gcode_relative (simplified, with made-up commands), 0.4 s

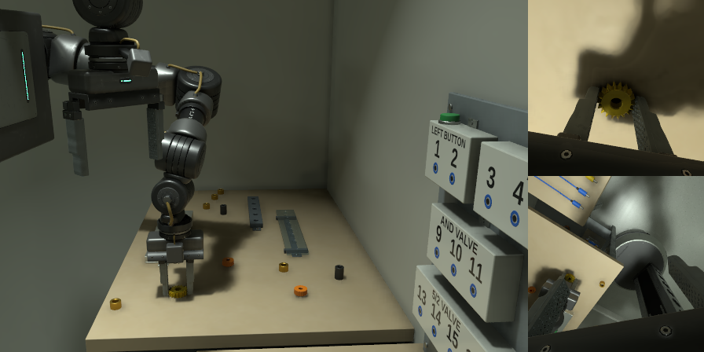R 419 -223 356, 0 0 -100, -59 -80 0, 110. L 424 44 15, 0 0 -100, 99 17 0, 38. Base. Camera 654 -881 517, -5 96 -27, 100 6 0

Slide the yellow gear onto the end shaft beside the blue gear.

T2 G91 G1 X0.3 Y-0.1 Z7.7 A0.0 B0.0 C0.0 S0.5
